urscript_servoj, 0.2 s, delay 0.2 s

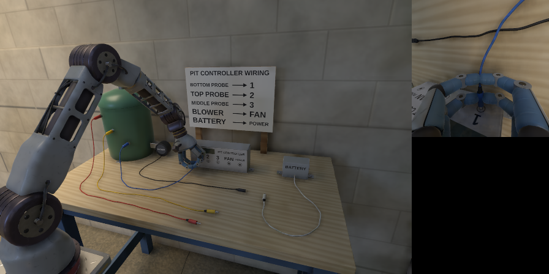R joints 12 36 98 -31 46 -80, 866 -217 32, -1 -38 -93, 0 93 -38, 0, tips 18 -7 131, 18 6 130, -18 10 129, -18 -11 129. Torso joints 350. Base. Camera -7 -601 556, 87 33 -38, 33 -94 -6
servoj([0.2119, 0.6337, 1.7109, -0.5445, 0.8025, -1.3911])
rq_move(255)
set_thumb([0.018, -0.007, 0.131])
set_index([0.018, 0.006, 0.130])
set_middle([-0.018, 0.010, 0.129])
set_ring([-0.018, -0.011, 0.129])
set_torso([0.350])
set_base([0.000, 0.000, 0.0000])

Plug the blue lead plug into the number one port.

servoj([0.2087, 0.6526, 1.6717, -0.5354, 0.8183, -1.4011])
set_thumb([0.018, 0.010, 0.118])
set_index([0.018, -0.019, 0.110])
set_middle([-0.018, -0.013, 0.113])
set_ring([-0.018, 0.012, 0.113])
set_base([0.000, 0.000, 0.0001])
